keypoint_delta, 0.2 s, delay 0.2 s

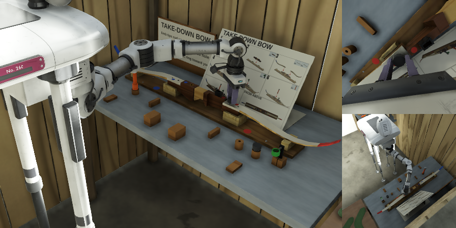R 258 774 1377, 0 100 0, -28 0 96, 33. Base. Camera 1682, 1 53 85, 100 -1 0

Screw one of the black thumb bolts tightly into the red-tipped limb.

R500500498542500528458500477 B500500500
